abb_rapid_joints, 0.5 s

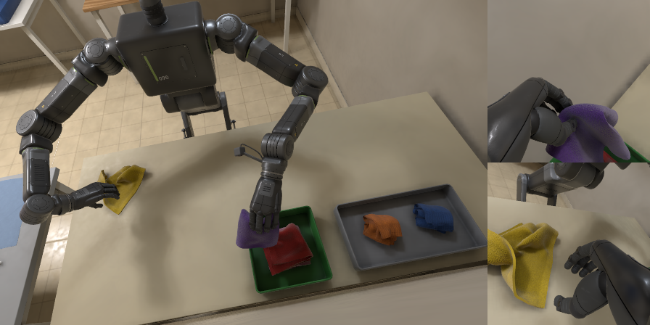R joints 65 53 -67 71 113 -105 -113, 415 -340 107, -6 5 -100, -66 75 8, 46, tips 15 16 124, 21 77 125, 4 78 125, -13 78 122, -28 80 109. L joints 64 49 -58 92 54 -39 20, 637 208 235, 42 -18 -89, -81 36 -46, 6, tips 15 -41 122, 21 -62 126, 4 -62 126, -13 -57 123, -28 -56 109. Torso joints 325. Base. Camera 824 210 910, -50 -2 -87, 14 99 -10
T_ROB_R: MoveAbsJ [65.0,53.4,-67.2,70.6,112.5,-104.6,-113.0], vmax, fine, tool0;
T_ROB_R: g_MoveTo 46.4;
T_ROB_R: Set_thumb [14.7,16.1,124.2];
T_ROB_R: Set_index [20.9,77.2,125.0];
T_ROB_R: Set_middle [3.8,77.8,125.2];
T_ROB_R: Set_ring [-12.7,78.0,121.8];
T_ROB_R: Set_little [-27.9,79.9,109.2];
T_ROB_L: MoveAbsJ [63.9,48.7,-58.0,92.0,54.0,-38.8,20.0], vmax, fine, tool0;
T_ROB_L: g_MoveTo 6.4;
T_ROB_L: Set_thumb [15.1,-40.5,121.9];
T_ROB_L: Set_index [20.9,-62.2,125.8];
T_ROB_L: Set_middle [3.9,-61.7,125.6];
T_ROB_L: Set_ring [-13.2,-56.8,122.6];
T_ROB_L: Set_little [-27.5,-56.4,109.3];
Set_torso [324.7];
Set_base [0.0,0.0,0.0];

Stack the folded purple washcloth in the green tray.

T_ROB_R: MoveAbsJ [65.0,53.5,-67.2,70.7,112.5,-104.5,-112.9], vmax, fine, tool0;
T_ROB_R: g_MoveTo 46.6;
T_ROB_R: Set_thumb [14.8,16.8,124.2];
T_ROB_R: Set_index [20.8,76.4,125.0];
T_ROB_R: Set_middle [3.8,78.1,125.1];
T_ROB_R: Set_ring [-12.7,78.2,121.8];
T_ROB_R: Set_little [-27.9,80.1,109.2];
T_ROB_L: MoveAbsJ [65.1,44.4,-56.9,80.9,41.1,-40.3,30.7], vmax, fine, tool0;
T_ROB_L: g_MoveTo 0.0;
T_ROB_L: Set_thumb [19.3,-64.3,110.5];
T_ROB_L: Set_index [19.7,-42.9,118.4];
T_ROB_L: Set_middle [4.8,-51.9,121.6];
T_ROB_L: Set_ring [-12.5,-54.2,121.7];
T_ROB_L: Set_little [-27.5,-56.4,109.4];
